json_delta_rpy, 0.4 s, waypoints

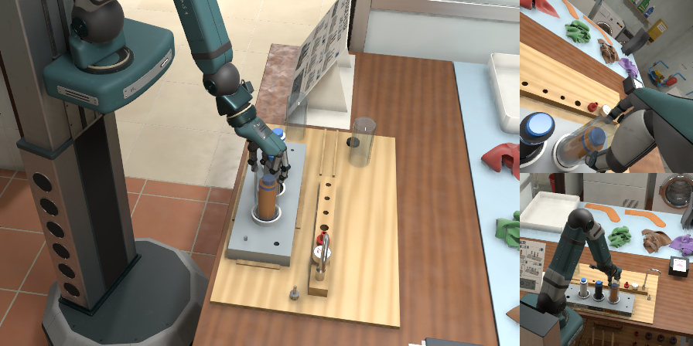R 514 -56 183, -1 0 -100, 99 -15 0, 34, tips 15 14 124, 15 81 125, 6 45 63. Base. Camera 923 -1009 1096, -31 68 -66, 90 43 3

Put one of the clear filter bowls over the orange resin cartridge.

{"arm": {"position": {"x": -1.2, "y": 0.0, "z": -1.5}, "rotation": {"roll": -0.1, "pitch": -0.1, "yaw": -0.1}, "grip": 0.33, "thumb": {"thumb_x": 0.1, "thumb_y": -3.2, "thumb_z": -0.1}, "index": {"index_x": 0.2, "index_y": 4.8, "index_z": 0.1}, "middle": {"middle_x": 0.0, "middle_y": 0.0, "middle_z": 2.0}}}
